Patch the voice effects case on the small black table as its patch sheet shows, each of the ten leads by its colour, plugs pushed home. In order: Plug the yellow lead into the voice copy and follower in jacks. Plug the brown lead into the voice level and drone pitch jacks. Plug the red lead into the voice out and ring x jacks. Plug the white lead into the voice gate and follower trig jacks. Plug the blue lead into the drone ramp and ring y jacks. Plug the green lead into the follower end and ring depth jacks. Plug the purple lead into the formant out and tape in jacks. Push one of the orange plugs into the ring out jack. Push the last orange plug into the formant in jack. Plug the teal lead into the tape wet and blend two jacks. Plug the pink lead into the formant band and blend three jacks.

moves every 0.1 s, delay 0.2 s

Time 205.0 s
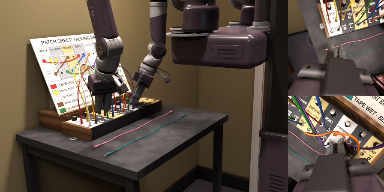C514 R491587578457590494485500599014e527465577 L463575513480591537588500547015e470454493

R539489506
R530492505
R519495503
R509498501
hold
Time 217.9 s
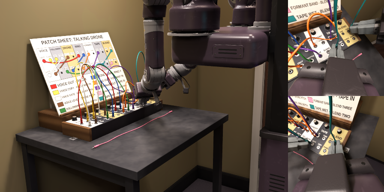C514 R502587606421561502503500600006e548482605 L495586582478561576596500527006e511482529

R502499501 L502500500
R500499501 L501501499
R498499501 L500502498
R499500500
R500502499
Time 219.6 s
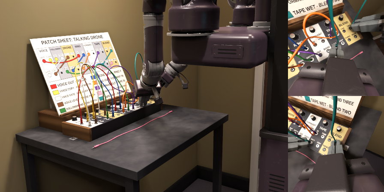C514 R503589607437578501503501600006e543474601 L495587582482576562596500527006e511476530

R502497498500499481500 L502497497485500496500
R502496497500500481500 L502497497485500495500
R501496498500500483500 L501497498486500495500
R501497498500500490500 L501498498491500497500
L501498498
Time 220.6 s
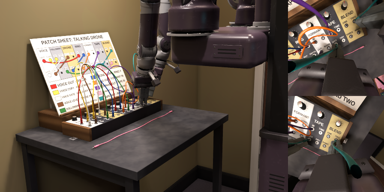C514 R504588606471596500503501600005e533464594 L495586582490593535596500527006e511470533

R501499499500500503500 L500499499501500501500
R501501499500500505500 L500500499
R501504499 L500503499
R501507499500500499500 L500506498499500499500
R501508499500500497500 L500509498498500499500
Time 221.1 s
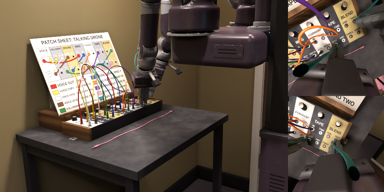C514 R504588606467594500503501600005e535466595 L496586582489593536596501527006e511470533

R502509499 L501511497497500499500
R502509498500500499500 L501511496499500500500
R503507499500500501500 L501508496501500501500
hold
R502505499500500497500 L501507496497500499500
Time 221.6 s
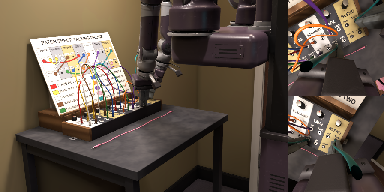C514 R504590607466594500502500600005e535468596 L496588582488592538596501528006e511472533

R501502499 L501503497496500498500
R501500499 L500500498
L500499498
R501499499
hold
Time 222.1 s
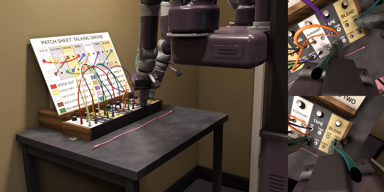C514 R504590607468595500502501600005e534467595 L495588582490593535596500528006e511472533

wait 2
R501499498500500495500
R501498498500500491500
R500498498500500490500
R500498498500500492500
R501499497500500499500
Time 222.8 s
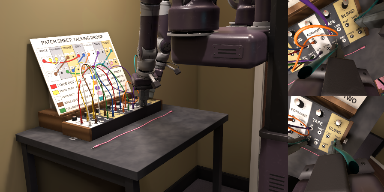C514 R504589607476597500502501600006e531465594 L495588581490593535596500528006e511472533

R501499498500500504500
R501500499
R501501499501500500500
R501503499501500498500
R502505499
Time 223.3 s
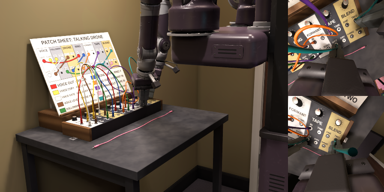C514 R504589607477597499502501600006e531465594 L495588581490593535596500528006e511472533

R502506498500500501500e498506506
R503507498500501502500e498508505
R503507498500501500500e498507502
R502506498500500497500
R502502498
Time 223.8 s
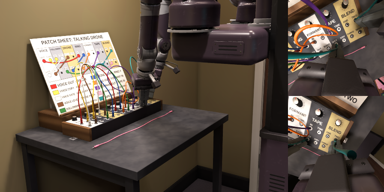C514 R504590607475597500502501600006e531466595 L496588581490593535596500528006e510472534

R501500498
hold
hold
hold
R501500498500500500510 L500499499500500500510
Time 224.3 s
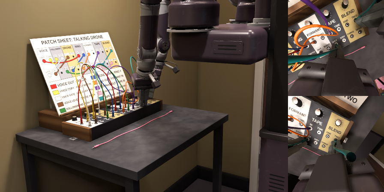C514 R504589607478597500502501600006e530465595 L496588581490593535596500528006e510471534

R501500498500500500509 L500499499500500500509
hold
hold
R502498499
R504497499
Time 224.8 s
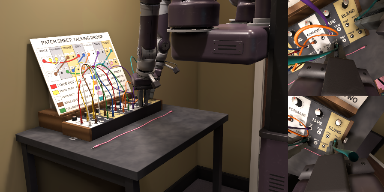C514 R504590607478597500502501600015e530465595 L495588581490593534596500527015e510471534

R510496498 L502498496
R523492498 L503495490
R535487498 L505490484
R544484498 L508485477
R547484497 L509482474
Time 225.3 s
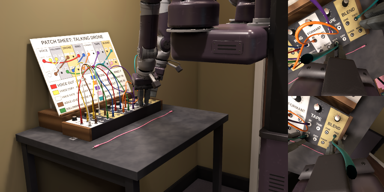C514 R511587607477597500502501600015e536461597 L496586579490593535596500527015e511468532

R539488497500500499500 L507483476
R526492498 L504488483
R512496498 L501494491
hold
L500500499
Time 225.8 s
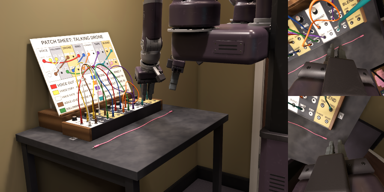C514 R530580606477597500502501600015e547455601 L500579568490593535596500527015e512459528

hold
hold
hold
R501499498501499499525 L498499495499501500525
R500499498501497497500 L495500491497503500500
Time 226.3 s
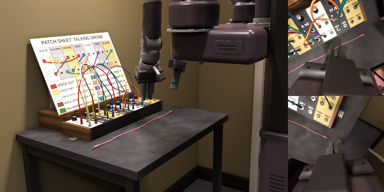C514 R530581606478598500502501600015e547455601 L499579568490593535596500528015e512459528

R499500497501494495500 L491501484494506500500
R500501495502491493500 L488501478491509500500
R499500494503489491500 L484501472489510501500
R499500493503488490500 L482501469487511502500
R500501493504488490500 L482501468486512502500
